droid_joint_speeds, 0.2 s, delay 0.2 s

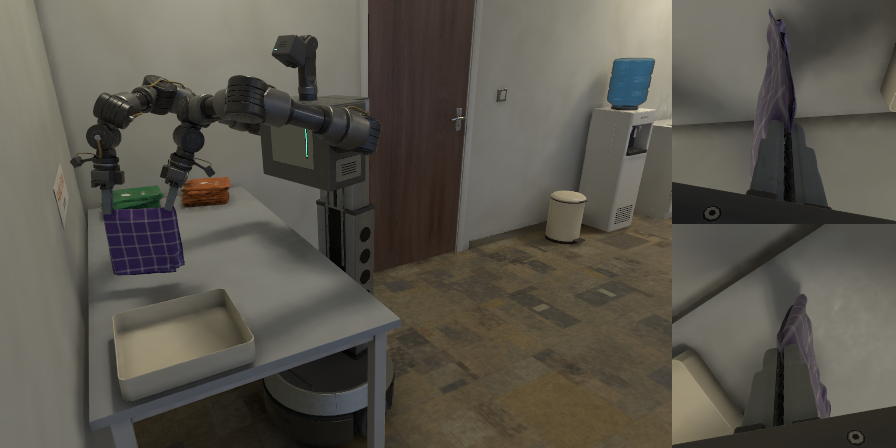R joints 110 11 -117 61 -72 22 -4, 682 -181 1042, 15 2 -99, -57 -82 -10, 3. L joints 111 -7 -102 90 -70 -2 -27, 543 -83 1041, 37 -14 -92, 56 82 10, 3. Torso joints 735. Base. Camera 1080 1162 1454, -66 -67 -36, -71 71 -2

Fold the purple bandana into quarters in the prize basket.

[0.09, 0.14, -0.01, 0.40, 0.19, -0.12, 0.71, 0.95, 0.03, 0.18, -0.06, 0.08, 0.13, -0.02, -0.53, 0.95, -0.001, 0.000, 0.000, 0.00]
